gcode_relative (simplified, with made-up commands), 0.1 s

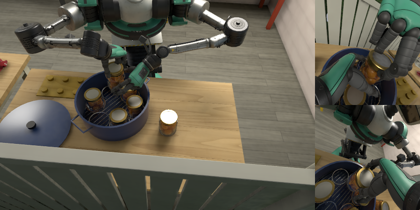R 435 -113 243, 0 1 -100, -85 53 0, 66, tips 15 6 124, 24 87 126, 6 87 126, -10 43 56, -22 42 51. L 440 -107 169, -22 -82 -53, -97 26 1, 96, tips 15 12 123, 24 -105 125, 7 -105 126, -10 -40 66, -21 -39 60. Base. Camera 1079 -38 854, -58 9 -81, 13 99 2

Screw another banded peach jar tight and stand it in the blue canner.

T1 G91 G1 X-0.5 Y0.0 Z0.5 A0.0 B0.0 C0.0 S50.9
T1 M100 (thumb) 0.0 -1.9 1.0
T1 M100 (index) 0.0 1.0 0.0
T1 M100 (middle) 0.0 1.9 0.0
T2 G91 G1 X0.0 Y0.0 Z0.0 A0.0 B0.0 C0.0 S95.7
